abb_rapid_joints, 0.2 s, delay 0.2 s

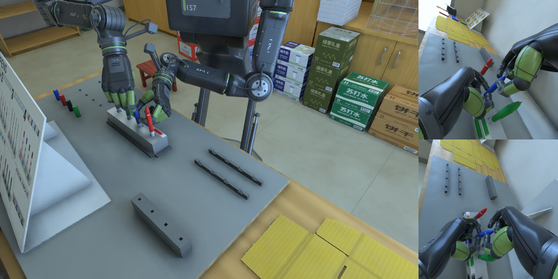R joints 78 43 -81 116 58 -67 46, 467 -83 942, -4 2 -100, 87 50 -3, 7, tips 18 31 106, 18 63 108, 6 43 73, -10 40 64, -22 39 58. L joints 25 -1 -70 100 -47 -90 146, 469 -85 898, 78 -48 -39, -52 -85 0, 0, tips 17 -35 106, 19 -57 108, 7 -45 62, -10 -42 56, -22 -41 51. Torso joints 414. Base. Camera 981 314 1361, -71 -26 -66, -32 95 -3
T_ROB_R: MoveAbsJ [77.5,43.1,-81.3,115.8,58.3,-67.0,46.5], vmax, fine, tool0;
T_ROB_R: g_MoveTo 6.9;
T_ROB_R: Set_thumb [17.7,31.2,106.1];
T_ROB_R: Set_index [18.0,62.9,108.1];
T_ROB_R: Set_middle [6.5,43.4,73.2];
T_ROB_R: Set_ring [-9.8,40.0,64.3];
T_ROB_R: Set_little [-21.6,38.7,58.3];
T_ROB_L: MoveAbsJ [24.6,-0.5,-69.7,100.4,-46.7,-89.8,146.3], vmax, fine, tool0;
T_ROB_L: g_MoveTo 0.5;
T_ROB_L: Set_thumb [17.4,-35.4,105.6];
T_ROB_L: Set_index [18.5,-56.9,108.5];
T_ROB_L: Set_middle [6.7,-45.0,62.2];
T_ROB_L: Set_ring [-9.8,-42.1,56.1];
T_ROB_L: Set_little [-21.8,-41.4,51.1];
Set_torso [413.8];
Set_base [0.0,0.0,0.0];

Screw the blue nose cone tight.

T_ROB_R: MoveAbsJ [77.8,43.6,-80.2,101.8,93.6,-57.3,-15.9], vmax, fine, tool0;
T_ROB_R: g_MoveTo 6.7;
T_ROB_R: Set_thumb [18.4,30.7,106.3];
T_ROB_R: Set_index [18.1,62.4,107.9];
T_ROB_R: Set_middle [6.5,43.2,73.7];
T_ROB_R: Set_ring [-9.8,40.2,66.0];
T_ROB_R: Set_little [-21.3,38.7,59.7];
T_ROB_L: MoveAbsJ [24.7,-0.6,-69.6,100.2,-46.7,-89.7,146.4], vmax, fine, tool0;
T_ROB_L: Set_thumb [18.7,-46.3,100.0];
T_ROB_L: Set_index [21.4,-44.1,100.6];
T_ROB_L: Set_ring [-9.9,-42.3,55.8];
T_ROB_L: Set_little [-21.3,-40.9,51.7];
Set_base [-0.1,-0.1,0.0];
